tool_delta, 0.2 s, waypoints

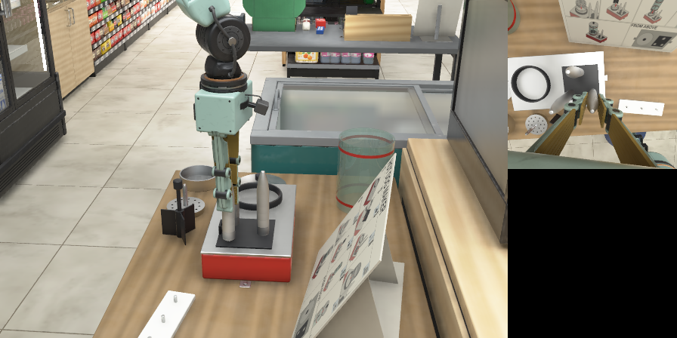R -59 595 1172, 0 100 0, -29 0 -96, 26. Camera 774, 0 41 91, 100 1 0

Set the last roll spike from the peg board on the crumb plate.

R500500504500500500474
